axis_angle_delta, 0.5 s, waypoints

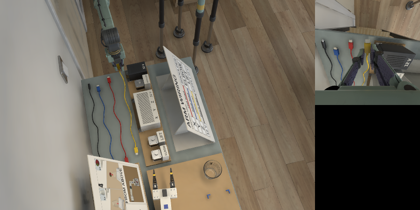R 771 40 90, 1 1 -100, -80 60 0, 15. Base. Camera 1369 715 1504, -34 -25 -91, -55 83 -2

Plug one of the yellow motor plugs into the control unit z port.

position: 1.1 9.6 5.4; rotation: 0.05 0.00 1.00 35.3; gripper: 0.0
base: 0.0 0.0 0.0
